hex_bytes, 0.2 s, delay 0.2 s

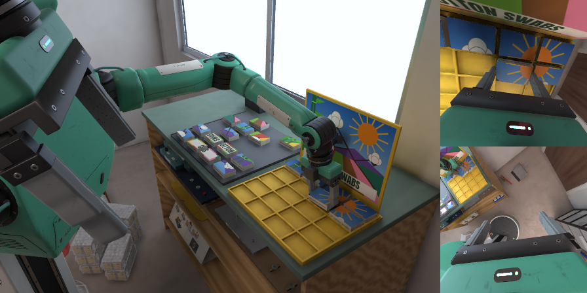R -95 153 224, 37 92 14, 15 8 -98, 110. L 273 630 755, 16 99 -3, 51 -11 -85, 74. Base. Camera 673, -2 51 86, 100 5 0

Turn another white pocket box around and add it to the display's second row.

80480280480080080000080D80481F7F377D8022F1800800800
